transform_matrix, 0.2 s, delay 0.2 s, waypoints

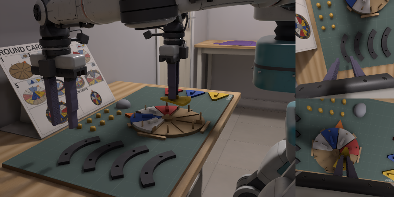R 384 17 95, 0 -1 -100, 1 -100 1, 11. L 539 368 104, 0 0 -100, -100 0 0, 43. Base. Camera 66 874 359, 42 -86 -29, -90 -43 -2
right matrix: 1.000 0.009 -0.002 0.384 0.009 -1.000 -0.007 0.017 -0.002 0.007 -1.000 0.095; gripper: 0.011
left matrix: -0.005 -1.000 -0.002 0.539 -1.000 0.005 0.000 0.368 0.000 0.002 -1.000 0.104; gripper: 0.043
base: 0.000 0.000 0.000

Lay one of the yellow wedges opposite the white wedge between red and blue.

right matrix: 0.979 -0.203 -0.006 0.354 -0.203 -0.979 -0.002 0.053 -0.005 0.003 -1.000 0.090; gripper: 0.009
left matrix: -0.005 -1.000 -0.001 0.539 -1.000 0.005 0.000 0.368 0.000 0.001 -1.000 0.104
